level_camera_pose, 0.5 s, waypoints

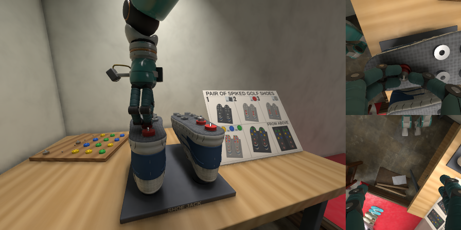R 325 -91 12, 0 100 0, -69 0 72, 126, tips 0 -75 146, 12 74 147, -12 74 147. L -65 77 279, 0 100 0, 2 0 100, 10, tips 0 16 129, 12 -11 131, -12 -11 131. Base. Head 46 11. Camera 256, 0 19 98, 100 0 0
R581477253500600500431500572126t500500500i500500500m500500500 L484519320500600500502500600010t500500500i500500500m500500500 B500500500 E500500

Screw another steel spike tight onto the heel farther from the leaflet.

L484519320499600500593501537000t500495498i500507496m500507497
